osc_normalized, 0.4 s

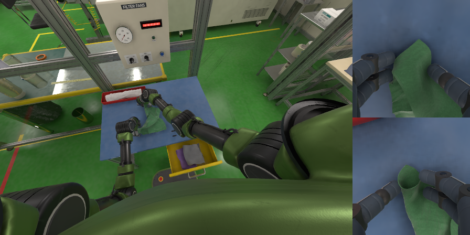R 691 102 822, 28 0 -96, -16 -99 -5, 23, tips 0 -20 146, 12 18 147, -12 21 146. L 483 177 820, 1 0 -100, 96 -27 1, 39, tips 0 28 145, 12 -28 147, -12 -28 147. Base. Camera 96 -14 1654, 45 -11 -88, -23 -97 0

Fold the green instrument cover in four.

[0.000, 0.000, 0.000, 0.000, 0.000, 0.000, 0.87, 0.000, 0.036, 0.000, 0.000, -0.041, 0.000, 0.000, -0.030, 0.004, 0.000, 0.000, 0.000, 0.000, 0.000, 0.000, 0.62, 0.000, -0.036, 0.000, 0.000, 0.042, 0.000, 0.000, 0.034, 0.000, 0.000, 0.000, 0.000]
